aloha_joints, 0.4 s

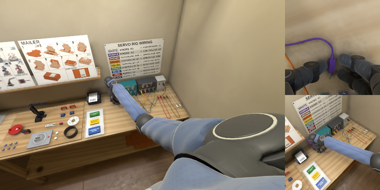R joints 37 5 -4 55 -9 -98 -42, 933 -309 25, -11 -14 -98, 63 76 -17, 18, tips 0 -21 177, 15 19 178, -15 19 178. Torso joints 926. Base. Head -34 45. Camera 126 -50 944, 59 -39 -71, -55 -83 0
[0.650, 0.093, -0.071, 0.965, -0.153, -1.718, -0.728, 0.12, 0.000, -0.021, 0.177, 0.015, 0.019, 0.178, -0.015, 0.019, 0.178, 0.926, 0.000, 0.000, 0.000, -0.586, 0.784]

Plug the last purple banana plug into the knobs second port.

[0.649, 0.093, -0.072, 0.964, -0.153, -1.717, -0.728, 0.02, 0.000, -0.012, 0.177, 0.015, 0.011, 0.178, -0.015, 0.013, 0.178, 0.926, 0.000, 0.000, 0.000, -0.584, 0.784]
